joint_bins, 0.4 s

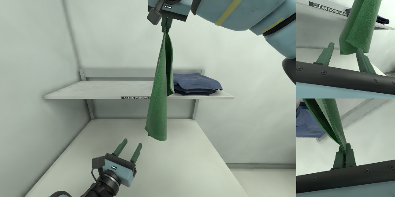R joints 141 8 -71 62 58 -91 -113, 592 -63 1530, 89 -4 -45, 17 95 26, 3. L joints 54 38 -67 136 -34 -62 73, 462 63 1115, 93 -36 10, -36 -93 0, 55. Torso joints 487. Base. Head 0 23. Camera 145 0 1447, 92 0 -39, 0 -100 0

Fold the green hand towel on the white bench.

128 128 128 128 128 128 128 0 128 129 129 128 129 129 128 128 128 128 128 128 128 128
